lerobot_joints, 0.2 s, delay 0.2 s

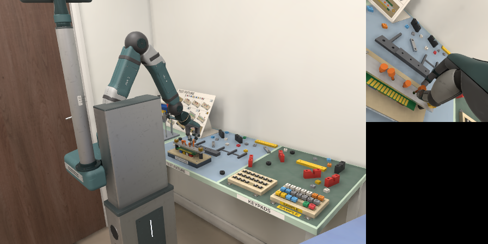R joints 96 20 137 -14 0, 32 -437 979, 0 1 -100, -10 -100 -1, 2, tips 15 34 123, 17 57 125, 7 45 63. Torso joints 711. Base. Camera -987 507 1518, 72 -62 -30, -66 -74 -6
{"j1.pos": 95.6, "j2.pos": 20.4, "j3.pos": 136.7, "j4.pos": -13.5, "j5.pos": -0.1, "grip.pos": 2, "thumb_x.pos": 15.4, "thumb_y.pos": 33.8, "thumb_z.pos": 123.5, "index_x.pos": 16.6, "index_y.pos": 57.3, "index_z.pos": 124.7, "middle_x.pos": 6.7, "middle_y.pos": 44.5, "middle_z.pos": 63.2, "t1.pos": 711.2, "forward.pos": 0.0, "left.pos": 0.0, "turn_left.pos": 0.0}

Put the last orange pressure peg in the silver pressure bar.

{"j1.pos": 95.6, "j2.pos": 24.1, "j3.pos": 136.4, "j4.pos": -17.0, "j5.pos": -0.1, "grip.pos": 0, "thumb_x.pos": 17.0, "thumb_y.pos": 44.6, "thumb_z.pos": 119.9, "index_x.pos": 18.1, "index_y.pos": 46.9, "index_z.pos": 121.0, "middle_x.pos": 6.7, "middle_y.pos": 44.6, "middle_z.pos": 63.2, "t1.pos": 711.2, "forward.pos": 0.0, "left.pos": 0.0, "turn_left.pos": 0.0}
